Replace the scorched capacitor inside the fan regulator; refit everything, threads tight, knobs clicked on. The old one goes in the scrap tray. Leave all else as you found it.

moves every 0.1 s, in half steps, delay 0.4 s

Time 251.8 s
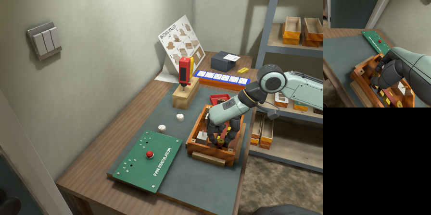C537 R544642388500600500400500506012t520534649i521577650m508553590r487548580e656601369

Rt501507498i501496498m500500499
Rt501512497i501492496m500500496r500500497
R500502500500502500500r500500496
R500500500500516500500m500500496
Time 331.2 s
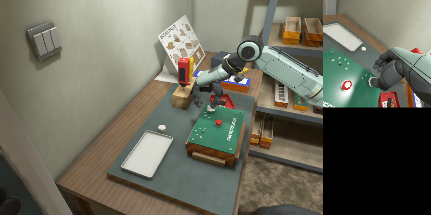C537 R536630427501600500409501542033t520530648i531582650m508582650r487549579e637600378

R500530500t501499500
R500532500t502498500
R503532500499500502500
Rt504497501
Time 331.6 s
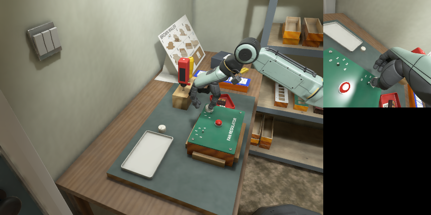C537 R536632428501600500409501542032t519531649i531582650m509582650r487549580e636599379

hold
hold
Rt503499501
Rt503500501
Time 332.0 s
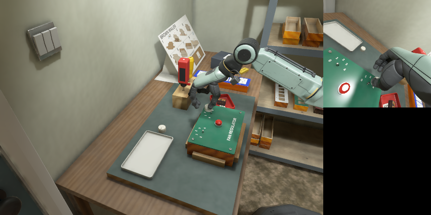C537 R535632428501600501409501543031t517532647i531582650m509582650r487549580e635599379

R503510497t504500501
R501514498500502503500
hold
Rt505499501
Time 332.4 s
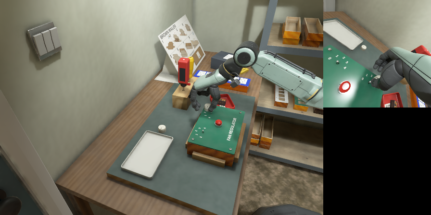C537 R536635428501600500409501542033t518530648i531582650m509582650r487549580e636600378

hold
hold
R500518497t506498501
R500520497
R500520497
